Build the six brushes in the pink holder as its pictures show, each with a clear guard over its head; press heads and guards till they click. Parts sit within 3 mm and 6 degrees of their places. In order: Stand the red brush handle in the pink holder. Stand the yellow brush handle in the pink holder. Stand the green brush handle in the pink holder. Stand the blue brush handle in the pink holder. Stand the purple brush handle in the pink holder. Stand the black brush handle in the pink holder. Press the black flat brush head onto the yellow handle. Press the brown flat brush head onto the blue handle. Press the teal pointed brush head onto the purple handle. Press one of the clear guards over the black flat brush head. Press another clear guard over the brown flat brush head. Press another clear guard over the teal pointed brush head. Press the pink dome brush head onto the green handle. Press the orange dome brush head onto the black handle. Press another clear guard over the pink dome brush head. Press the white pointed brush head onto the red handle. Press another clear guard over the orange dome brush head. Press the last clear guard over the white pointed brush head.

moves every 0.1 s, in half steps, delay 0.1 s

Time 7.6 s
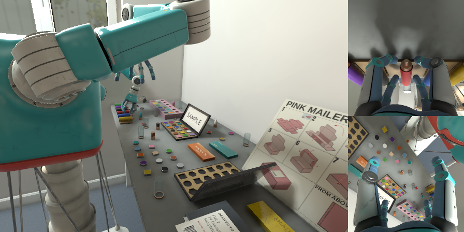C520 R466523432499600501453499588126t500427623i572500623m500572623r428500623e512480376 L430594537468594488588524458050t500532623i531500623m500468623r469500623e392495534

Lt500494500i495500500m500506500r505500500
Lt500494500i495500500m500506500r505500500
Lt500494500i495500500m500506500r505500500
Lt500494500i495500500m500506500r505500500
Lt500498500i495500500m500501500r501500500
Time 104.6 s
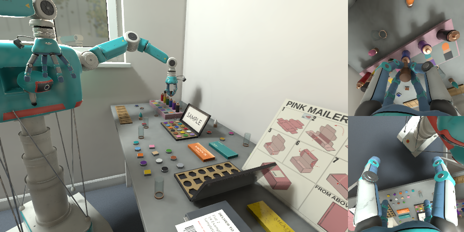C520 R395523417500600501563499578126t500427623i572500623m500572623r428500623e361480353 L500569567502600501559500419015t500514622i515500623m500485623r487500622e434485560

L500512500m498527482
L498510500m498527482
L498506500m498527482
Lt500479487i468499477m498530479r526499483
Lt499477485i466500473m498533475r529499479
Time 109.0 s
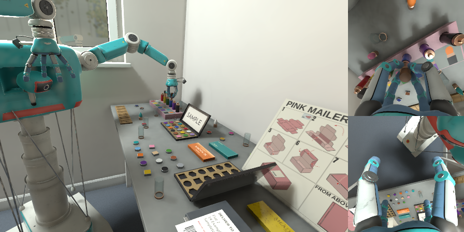C520 R394523417500600501563499578126t500427623i572500623m500572623r428500623e361480353 L502573567504600503560500420014t500513622i515500623m500485622r488500620e435487561

L500508502
L500506502
L498504502
L498504500
L496506501500500502500
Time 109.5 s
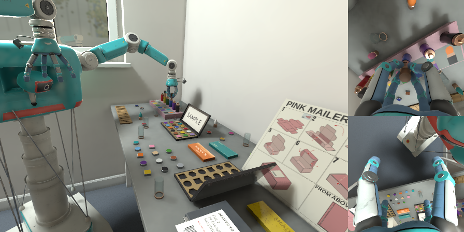C520 R395523417500600501563499578126t500427623i572500623m500572623r428500623e361480353 L502572568504600503560500420014t500513622i515500623m500485622r488500620e434487561

L492510500499500504500
L492512500
hold
hold
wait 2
L496500503
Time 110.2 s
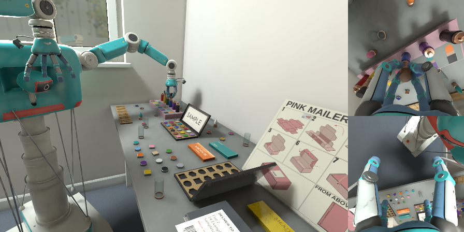C520 R394523417500600501563499578126t500427623i572500623m500572623r428500623e361480353 L501573567502600503560501420014t500513622i515500623m500485622r488500620e434487561

L496492503
L498484502
L498478500t500481488i469500478m500530479r525500483
L500484498t500483490i472500482m500528482r523500486
L500494500
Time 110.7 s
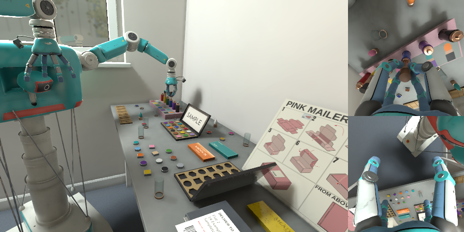C520 R395523417500600501563499578126t500427623i572500623m500572623r428500623e361480353 L500570567502600503560501420015t500513622i515500623m500485623r488500620e434485560

Li472500481
hold
L498496500
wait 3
L498504500495500495500r524500484
L496510501492500489500
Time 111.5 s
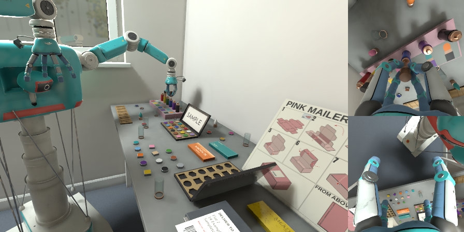C520 R395523417500600501563499578126t500427623i572500623m500572623r428500623e361480353 L500569567502600503560501420015t500514622i515500623m500485623r487500621e433484560

L496514503
L498514502497500496500
L500510500
L498504500
Lt500480487i469500478m500531478r527500481
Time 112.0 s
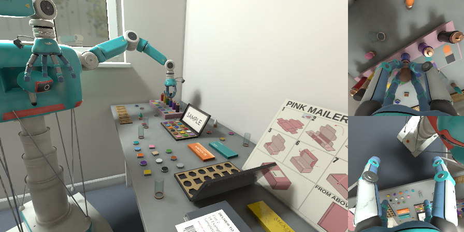C520 R395523417500600501563499578126t500427623i572500623m500572623r428500623e361480353 L500573567507600498560494420015t500514622i516500623m500485623r487500621e433484560

Lt500478485i466500474m500533474r530500477
Lt500476483i464500471m500536471r532500474
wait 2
L493510497498502502500
L491518496499502504500
L487524494499502506500
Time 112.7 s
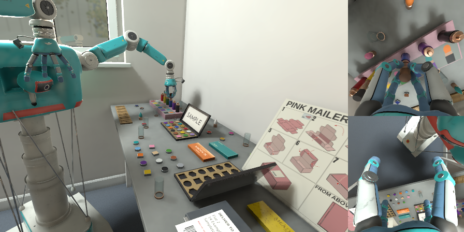C520 R395523417500600501563499578126t500427623i572500623m500572623r428500623e361480353 L500573567507600498559494420014t500513622i515500623m500485623r488500620e433484560

L484530493497500507500
L484536493495500507500r530500477
L484536491496502509500
L482534491
L484534493
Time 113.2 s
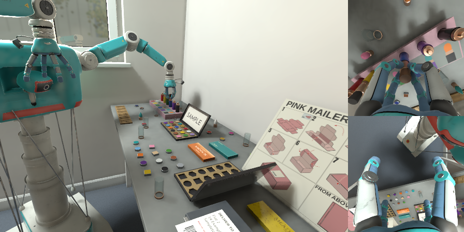C520 R394523417500600501563499578126t500427623i572500623m500572623r428500623e361480353 L499575567506600498559495419014t500513622i516500622m500485623r488500620e433485561

hold
hold
L493520497499500504500
L501508504500498500500
L505496505
L505488505500500500500
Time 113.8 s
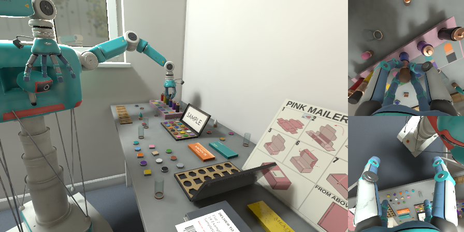C520 R394523417500600501563499578126t500427623i572500623m500572623r428500623e361480353 L499575567507600498559495419014t500513622i517500622m500486622r490500620e433484561

L505486503500500498500t500479485i464500474m500533475r526500480
Lt500483490i470500481m500527482r520500487
hold
hold
hold
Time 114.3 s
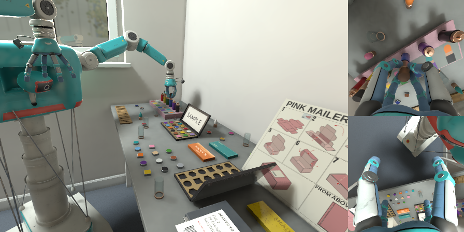C520 R395523417500600501563499578126t500427623i572500623m500572623r428500623e361480353 L500573567507600498559494420014t500513622i518500623m500485623r490500620e433484560

hold
L498500500t500491495i483500492m500515492r511500494
L498504500t500499500i499500500m500501500r501500500
L498504500t500501500i501500500m500499500r499500500
Lt500502500i502500500m500498500r498500500
Lt500503499i503500499m500497499r497500499
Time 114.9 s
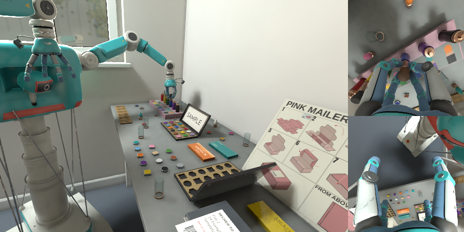C520 R395523417500600501563499578126t500427623i572500623m500572623r428500623e361480353 L500574567507600498559494420018t500515623i519500624m500483624r488500621e433484561

Lt500509500i507500499m500492499r491500501
Lt500513500i511500499m500487500r485500502
Li508500500
L500496500m500493500r490500501
L500490500t500503500r495500501
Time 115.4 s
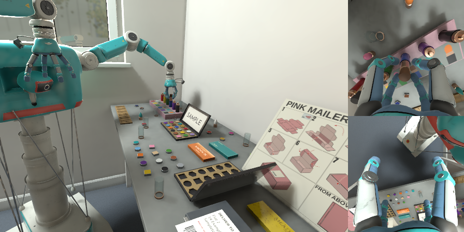C520 R395523417500600501563499578126t500427623i572500623m500572623r428500623e361480353 L500574567507600498559494420041t500527623i529500623m500473623r475500622e433484561

L500472500m500499500
L498452500
L498426500r499500500
L495412497500502500500
L477424476500512502500
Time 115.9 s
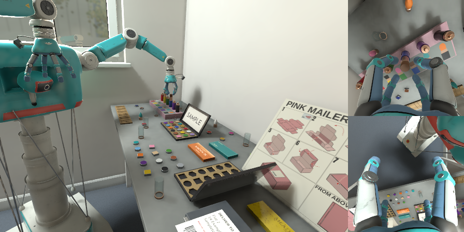C520 R395523417500600501563499578126t500427623i572500623m500572623r428500623e361480353 L500564567507600498559494420047t500530623i530500623m500470623r470500623e431479559

L454452450500526502500
L436492431503538504500
L425526421503544504500
L423540417501546504500
L423542417501546504500
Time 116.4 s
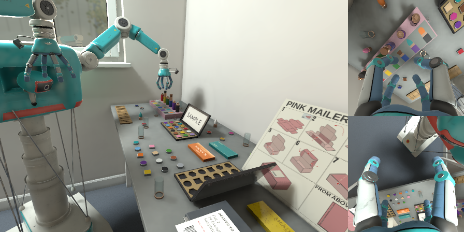C520 R395523417500600501563499578126t500427623i572500623m500572623r428500623e361480353 L487557553505600499536497407047t500530623i530500623m500470623r470500623e422465555

L420542414501548504500
L420540416501548504500
L422540415501546504500
L427540420503544504500
L438536431502538502500
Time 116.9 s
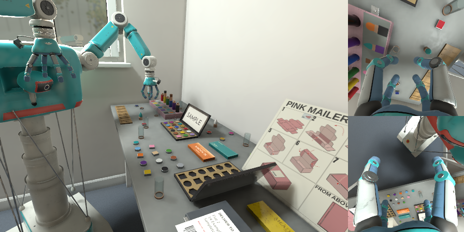C520 R395523417500600501563499578126t500427623i572500623m500572623r428500623e361480353 L466568530502600499492499400047t500530623i530500623m500470623r470500623e420461551

L451534446500530502500
L469532467498518502500
L485526487
L495514497
L498504500500500500500
